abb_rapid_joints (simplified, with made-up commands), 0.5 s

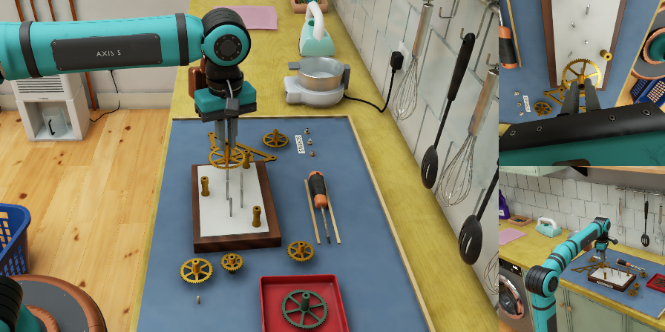R joints -9 -1 91 0 90 -103, 640 88 143, 0 0 -100, -93 -37 0, 11. Camera 654 -714 694, 3 79 -61, 100 -4 1
MoveAbsJ [-8.6,-0.9,91.0,0.1,90.0,-103.1], v10, fine, tool0;
g_MoveTo 11.4;

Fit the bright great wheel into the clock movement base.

MoveAbsJ [-8.7,-1.0,91.8,0.1,89.2,-103.0], v20, fine, tool0;
g_MoveTo 8.6;
